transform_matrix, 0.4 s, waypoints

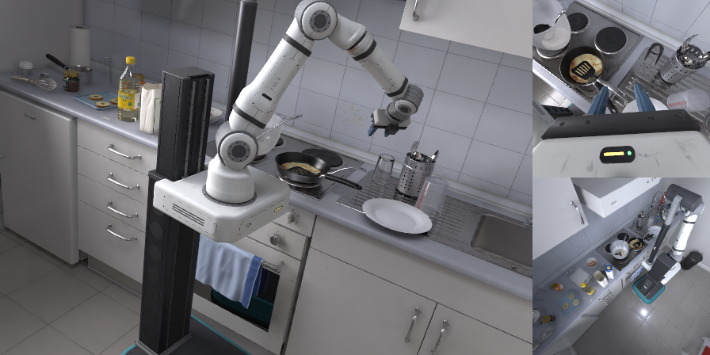R 300 457 282, -45 52 -72, 72 70 5, 46. Base. Camera 824 -1054 771, -47 77 -42, 80 58 16
matrix: -0.531 0.716 -0.454 0.300 0.493 0.696 0.522 0.457 0.689 0.053 -0.723 0.282; gripper: 0.046
base: 0.000 0.000 0.000

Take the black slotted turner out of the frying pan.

matrix: -0.696 0.350 -0.627 0.270 0.241 0.936 0.255 0.485 0.676 0.027 -0.736 0.229
